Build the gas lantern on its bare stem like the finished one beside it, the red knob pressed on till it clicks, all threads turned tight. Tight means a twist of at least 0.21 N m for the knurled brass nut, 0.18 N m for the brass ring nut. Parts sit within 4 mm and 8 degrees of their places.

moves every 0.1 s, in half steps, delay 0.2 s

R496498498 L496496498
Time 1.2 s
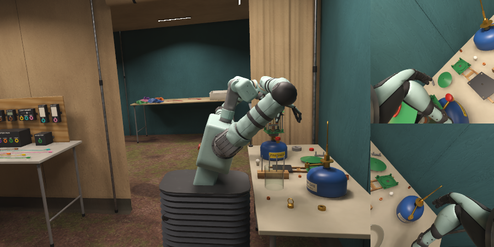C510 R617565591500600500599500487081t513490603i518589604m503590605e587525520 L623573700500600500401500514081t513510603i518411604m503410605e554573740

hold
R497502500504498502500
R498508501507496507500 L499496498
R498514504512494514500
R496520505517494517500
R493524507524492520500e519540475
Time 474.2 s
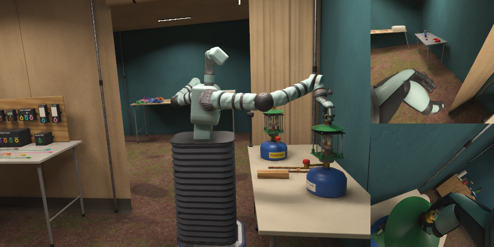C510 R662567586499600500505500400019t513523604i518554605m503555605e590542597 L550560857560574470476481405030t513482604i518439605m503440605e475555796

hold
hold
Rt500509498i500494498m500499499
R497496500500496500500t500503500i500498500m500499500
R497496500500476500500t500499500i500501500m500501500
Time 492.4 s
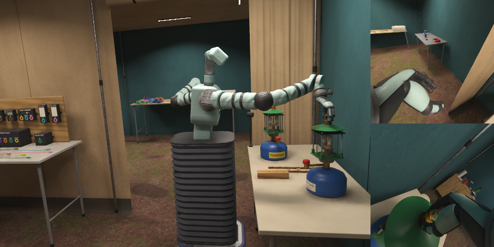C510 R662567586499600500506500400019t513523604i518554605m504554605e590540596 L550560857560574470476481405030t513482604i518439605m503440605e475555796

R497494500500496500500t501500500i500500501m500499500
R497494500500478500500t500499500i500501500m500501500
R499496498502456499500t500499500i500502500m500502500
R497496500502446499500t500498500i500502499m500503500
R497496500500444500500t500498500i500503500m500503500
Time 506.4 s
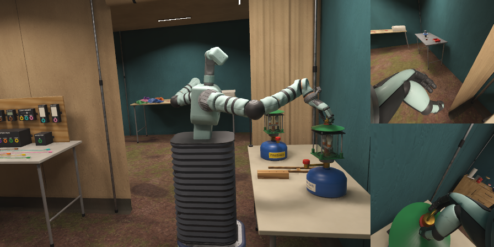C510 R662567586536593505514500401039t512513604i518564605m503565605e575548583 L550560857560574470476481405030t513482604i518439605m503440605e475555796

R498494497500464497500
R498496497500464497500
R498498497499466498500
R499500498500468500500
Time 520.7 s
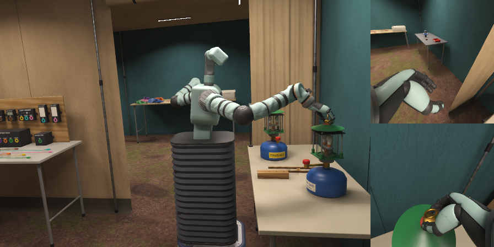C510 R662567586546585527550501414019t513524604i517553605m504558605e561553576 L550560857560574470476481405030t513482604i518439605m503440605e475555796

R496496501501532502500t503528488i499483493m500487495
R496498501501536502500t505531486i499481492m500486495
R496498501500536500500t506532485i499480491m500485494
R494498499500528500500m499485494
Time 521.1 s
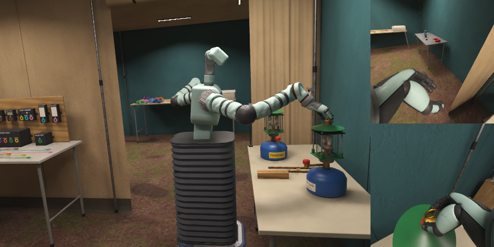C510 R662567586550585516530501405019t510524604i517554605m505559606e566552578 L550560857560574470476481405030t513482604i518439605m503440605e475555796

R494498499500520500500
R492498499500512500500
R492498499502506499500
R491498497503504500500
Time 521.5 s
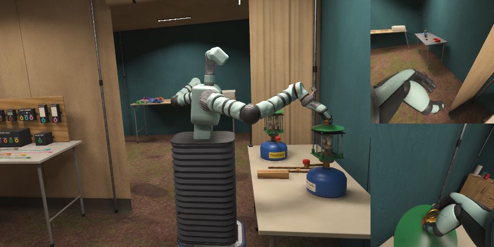C510 R663567586552585508515500401019t510525604i514554605m505559606e569553580 L551560857560574470476481405030t513482604i518439605m503440605e475555796

R491498497501502502500
hold
R493498497t509531485i502479491m499484493
R496496498500500500500
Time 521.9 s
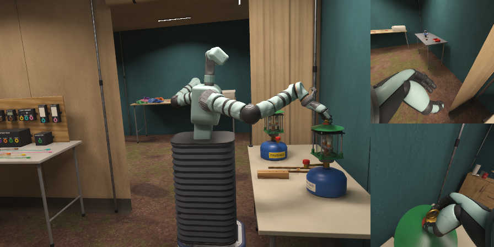C510 R663567586553585508514500401019t510525604i514554605m505559606e569553580 L550560857560574470476481405030t513482604i518439605m503440605e475555796

R494496499
R493496500
hold
hold
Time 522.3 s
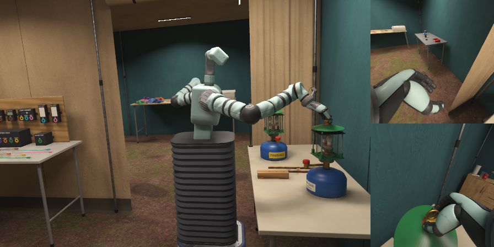C510 R663567586553585508515500401019t511524604i513554605m503558605e569553580 L550560857560574470476481405030t513482604i518439605m503440605e475555796

R496496501500500500500
hold
R496496501
hold
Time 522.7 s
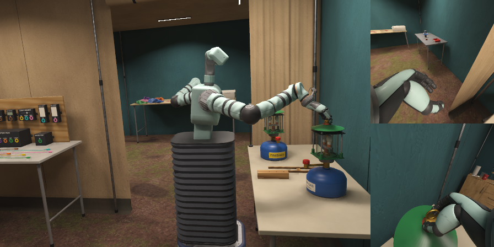C510 R663567586553585507515499401019t512524604i513554605m503558605e569553580 L550560857560574470476481405030t513482604i518439605m503440605e475555796

R497496500500500500500
Rt506531485m500485494
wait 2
Rt505527489i503480492m501488496
Rt502512497i502492498m501495499
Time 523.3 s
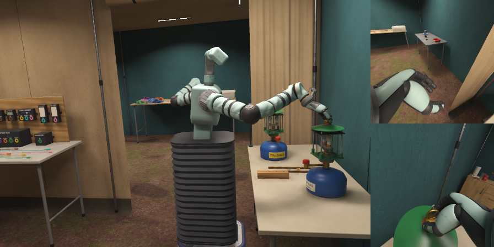C510 R663567586553585507516498401019t512524604i513553604m502558605e569553580 L550560857560574470476481405030t513482604i518439605m503440605e475555796

Rt501500500i501500500m500501500
Rt500499500i500501500
Rt500499500i499502500m499503500
Rt500499500i499502500m500503500
Rt501496500i499504500m500505500
Rt501491500i501509500m501507500
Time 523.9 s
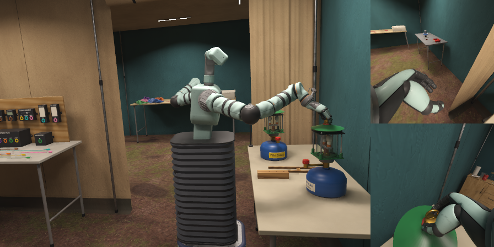C510 R663567586553585507515499401024t511522604i513556605m502560605e569553580 L550560857560574470476481405030t513482604i518439605m503440605e475555796

Rt501492500i503507500m501504500
Rt501495500m501501500
Rt501499500i503501500
hold
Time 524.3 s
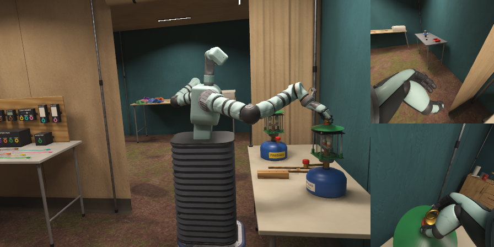C510 R663567586553585507515499401038t512514605i515564605m503566605e569553580 L550560857560574470476481405030t513482604i518439605m503440605e475555796

Ri502500500
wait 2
Rt500505500i500496500m500495500
hold
Rt500505500i500496500m500494500
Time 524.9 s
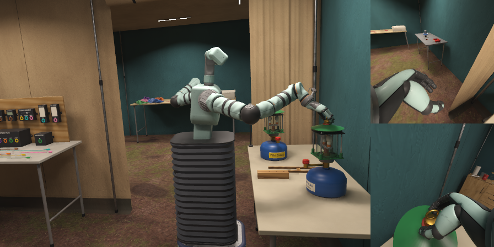C510 R663567586553585507515499401037t513515605i518563605m503564605e570553580 L550560857560574470476481405030t513482604i518439605m503440605e475555796

Rt500504500i500496500m500494500
Rt500504500i500496500m500494500
Rt500504500i500496500m500494500
R498498501t500504500i500496500m500499499
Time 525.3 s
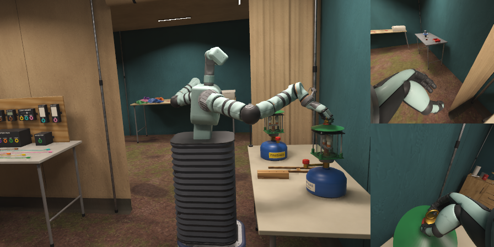C510 R663567586553585507515499401025t513520605i518558605m503558606e569553580 L550560857560574470476481405030t513482604i518439605m503440605e475555796

Rt499500500i500496500
Ri500496500
Ri500496500
Rt501511497i500495498m500496499
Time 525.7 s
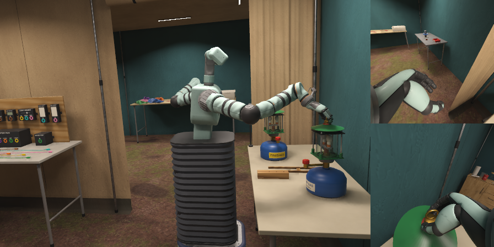C510 R663567586553585507515499401022t512521605i518554605m503558605e569553580 L550560857560574470476481405030t513482604i518439605m503440605e475555796

Rt502524492i499487495m500491497
Rt504534485i499480491m500487495
hold
Rm501485494
R492496499503502500500
R490498500506506501500t502530485
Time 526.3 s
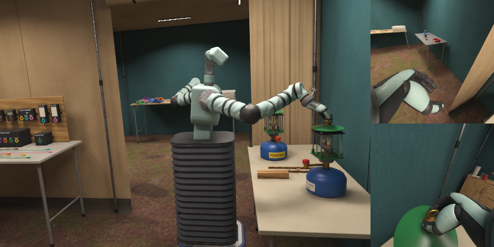C510 R663567586553585507515498401016t514526604i518550604m503558605e570553580 L550560857560574470476481405030t513482604i518439605m503440605e475555796

R490496500504510499500
R492496499503514500500
R492496499503520500500
R491498501502522499500t499528486
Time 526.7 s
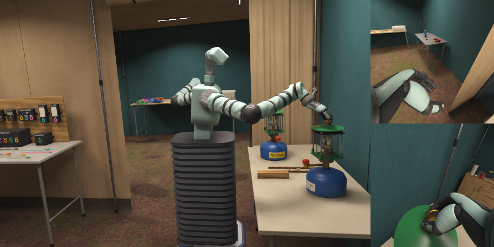C510 R663567586553585505509500400016t515526604i518550604m504558605e571553581 L551560857560574470476481405030t513482604i518439605m503440605e475555796

R492498499500518500500t498523489i499490495m500482493
R493498497501512502500t498521491i499489495m500483494
R493498497503506500500
R492500496t499522489m500481492
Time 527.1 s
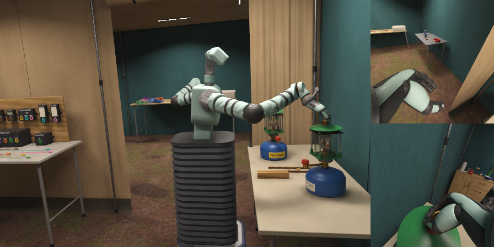C510 R663567586552585497496499400004t515533602i517541601m504557605e575552584 L550560858560574470476481405030t513482604i518439605m503440605e475555796

hold
hold
Rt504527486m501483494
Ri499493496
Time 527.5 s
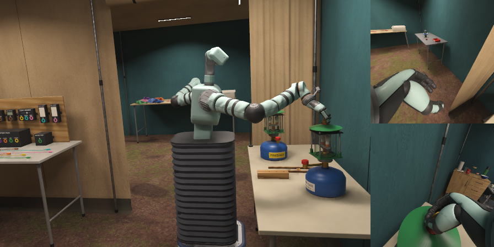C510 R663567586552585496494499400002t513533602i518538600m502557605e575552584 L550560857560574470476481405030t513482604i518439605m503440605e475555796

R496498498500500500500
Ri499491495m501482493
hold
R492498496t504528485
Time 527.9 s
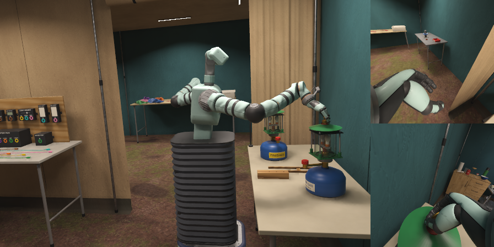C510 R663566586552585496494498400002t513532603i516539601m503556606e576552584 L551560857560574470476481405030t513482604i518439605m503440605e475555796

Rt504528485
Rt503523489i499493496m501486494
Rt501509497i499497499m500494498
Rt500499500i500501500m499500500
Rt500498500i501502500m499502500
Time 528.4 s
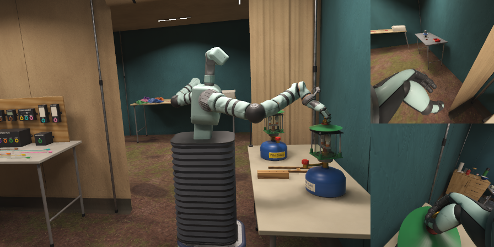C510 R663567586552585496494498400002t513533603i517538601m504556606e576552584 L550560857560574470476481405030t513482604i518439605m503440605e475555796

Rt499498499i501503500m499502500
Rt499499499i501504501m500503500
Rt498496499i501509502m500505499
Rt497489500i501520504m500509499
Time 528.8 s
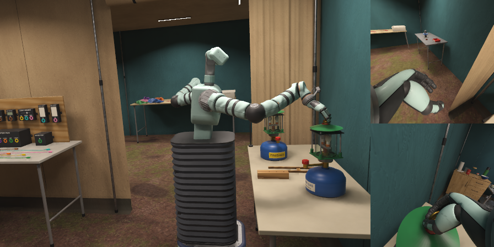C510 R663566587553585496494499400010t515527604i518540600m503558607e576552584 L551560857560574470476481405030t513482604i518439605m503440605e475555796

Rt497483500i501529504m500510499
Rt498484500i500529502m500505499
Rt500493501i498512501m500501500
Rt501500501i498500500
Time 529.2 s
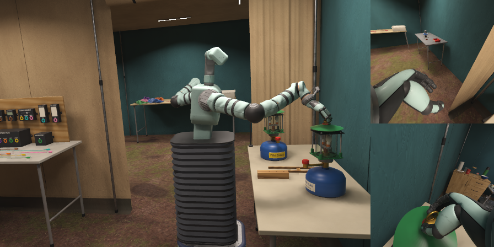C510 R662567586552585496494499400039t512514604i519563605m503568605e575552584 L550560857560574470476481405030t513482604i518439605m503440605e475555796

Ri499494500
R497498500502500499500i500496500
R493500497503502500500
R493500497
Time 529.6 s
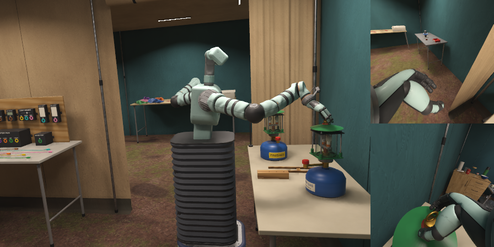C510 R662567586552585497494500400044t513511605i518568605m503567606e575553584 L550560857560574470476481405030t513482604i518439605m503440605e475555796

hold
hold
hold
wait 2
R500496500
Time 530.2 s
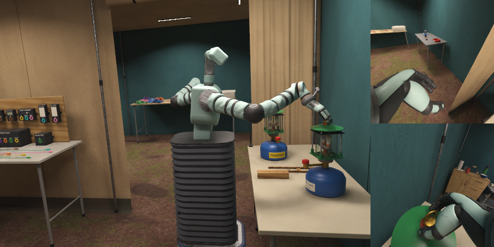C510 R662567586552585497493501400043t513512605i518567605m503567606e575553584 L550560857560574470476481405030t513482604i518439605m503440605e475555796

hold
R503494500
R509482503
R518470505
R528454509
R538442513
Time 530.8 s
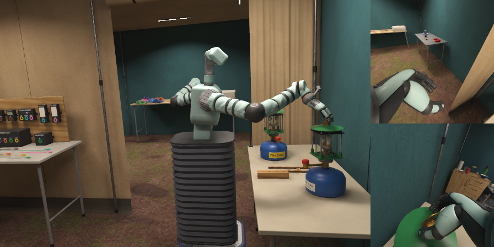C510 R664564586552585497493501400043t513512605i518567605m503567606e578551586 L550560857560574470476481405030t513482604i518439605m503440605e475555796

R542436512
R541438510
R526458506
R509480503
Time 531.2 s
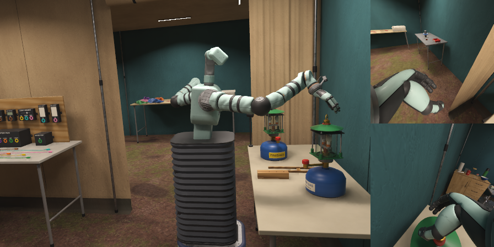C510 R674551589552586497493501400043t513512605i518567605m503567606e587543594 L550560857560574470476481405030t513482604i518439605m503440605e475555796

R500492500
hold
R499496498
hold
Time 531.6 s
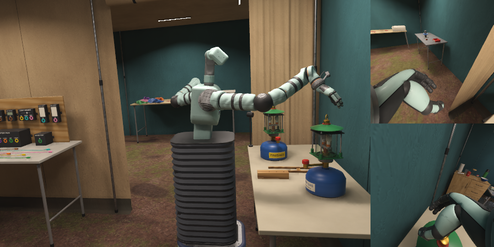C510 R675549589552585497493501400043t513512605i518567605m503567606e588542595 L550560857560574470476481405030t513482604i518439605m503440605e475555796

hold
hold
hold
hold
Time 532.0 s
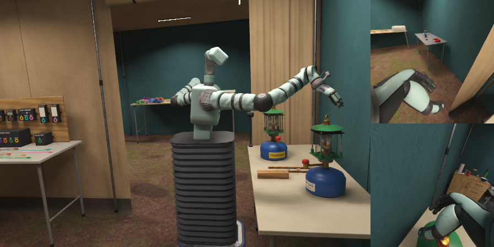C510 R675549589552585497493501400043t513512605i518567605m503567606e588542595 L550560857560574470476481405030t513482604i518439605m503440605e475555796

hold
hold
hold
hold
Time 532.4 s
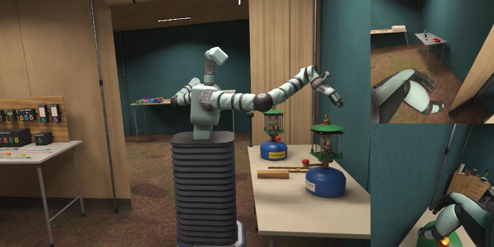C510 R675549589552585497493501400043t513512605i518567605m503567606e588542595 L550560857560574470476481405030t513482604i518439605m503440605e475555796

R497496500
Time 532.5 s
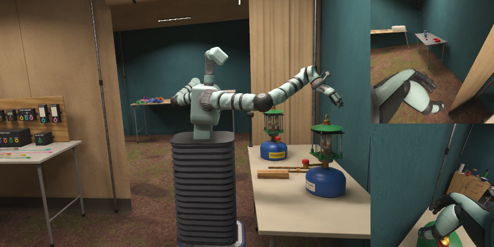C510 R675549589552585497493501400043t513512605i518567605m503567606e588542595 L550560857560574470476481405030t513482604i518439605m503440605e475555796

done
